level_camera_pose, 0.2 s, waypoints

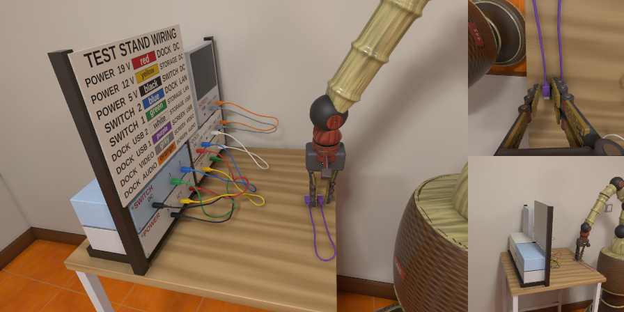R 193 525 672, 3 98 19, -99 -1 17, 24. Base. Camera 549, -5 48 88, 99 10 0
R548631418503598519401499517024 B500500500

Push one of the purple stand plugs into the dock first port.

R548631418503598519401499517000
